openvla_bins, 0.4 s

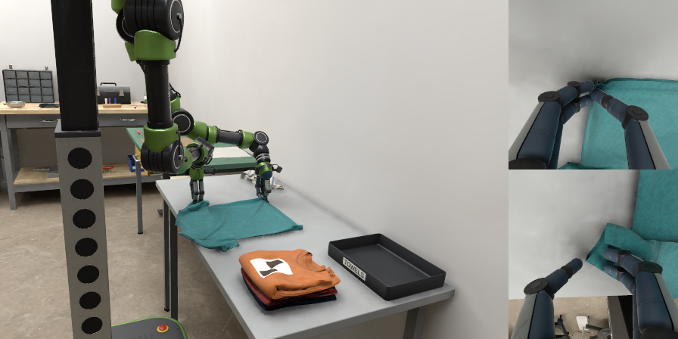R -241 117 1583, -6 95 30, 40 30 -87, 31, tips 0 -25 146, 12 23 147, -12 23 147. L 40 116 1635, -3 98 22, 41 21 -89, 0, tips 0 5 143, 12 -8 145, -12 -7 145. Base. Camera 1372, 5 -96 -27

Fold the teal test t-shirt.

128 132 128 128 128 128 47 128 131 128 128 124 128 128 125 128 128 128 128 128 128 128 0 128 128 128 128 128 128 128 128 128 128 128 128
